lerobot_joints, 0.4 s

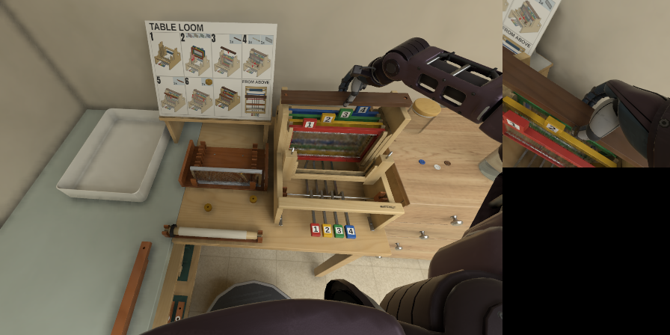R joints 87 66 -93 81 75 -47 39, 591 -374 1082, 7 16 -98, 97 -23 3, 39, tips 12 12 104, 20 63 105, 6 63 104, -9 36 47, -18 35 43. Torso joints 777. Base. Head -10 56. Camera 122 -16 1486, 55 -9 -83, -17 -99 0
{"j1.pos": 87.4, "j2.pos": 65.7, "j3.pos": -93.2, "j4.pos": 81.2, "j5.pos": 75.2, "j6.pos": -46.7, "j7.pos": 38.6, "grip.pos": 49, "thumb_x.pos": 12.4, "thumb_y.pos": 11.6, "thumb_z.pos": 104.2, "index_x.pos": 19.8, "index_y.pos": 63.2, "index_z.pos": 105.5, "middle_x.pos": 5.7, "middle_y.pos": 63.5, "middle_z.pos": 104.5, "ring_x.pos": -8.9, "ring_y.pos": 36.2, "ring_z.pos": 46.6, "little_x.pos": -18.4, "little_y.pos": 35.3, "little_z.pos": 42.9, "t1.pos": 776.9, "forward.pos": 0.0, "left.pos": 0.0, "turn_left.pos": 0.0, "pan.pos": -9.9, "tilt.pos": 55.9}

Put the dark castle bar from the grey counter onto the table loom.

{"j1.pos": 87.0, "j2.pos": 65.7, "j3.pos": -93.2, "j4.pos": 81.2, "j5.pos": 74.9, "j6.pos": -46.2, "j7.pos": 38.7, "grip.pos": 31, "thumb_x.pos": 12.9, "thumb_y.pos": 15.1, "thumb_z.pos": 103.7, "index_x.pos": 19.2, "index_y.pos": 60.8, "index_z.pos": 105.0, "middle_x.pos": 5.7, "middle_y.pos": 61.5, "middle_z.pos": 104.0, "ring_x.pos": -9.1, "ring_y.pos": 36.4, "ring_z.pos": 46.3, "little_x.pos": -18.0, "little_y.pos": 34.9, "little_z.pos": 43.3, "t1.pos": 776.9, "forward.pos": 0.0, "left.pos": 0.0, "turn_left.pos": 0.0, "pan.pos": -9.9, "tilt.pos": 55.8}
